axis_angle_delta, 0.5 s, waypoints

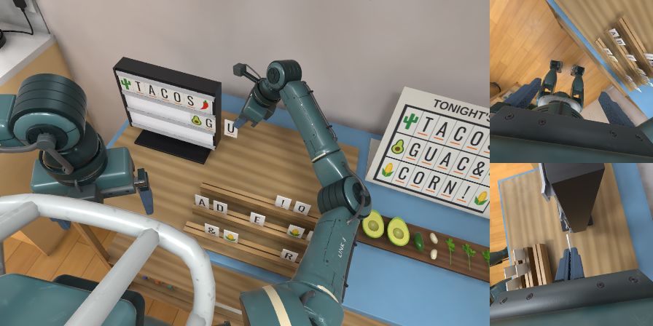R 607 -294 198, 23 39 -89, 85 -52 -1, 1. L 289 -7 380, 0 0 -100, 0 -100 0, 110. Base. Camera 15 -124 832, 57 -19 -80, -24 -97 7

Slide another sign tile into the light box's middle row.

right position: 1.6 2.7 -0.4; rotation: -0.96 -0.27 -0.02 0.5; gripper: 0.0
left position: 0.0 0.0 0.0
